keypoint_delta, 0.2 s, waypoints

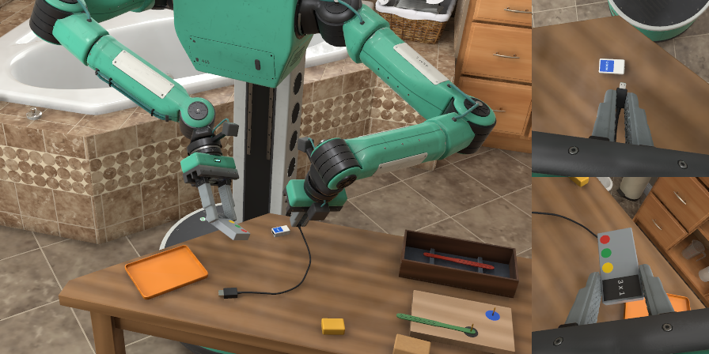R -55 785 1037, 28 59 -75, -65 -46 -61, 41. L 101 830 1090, -24 90 37, 95 14 27, 10. Camera 1695, 2 55 83, 100 -4 0

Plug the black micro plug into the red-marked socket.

R499500500494496495506505506 L499499498416482471448482457
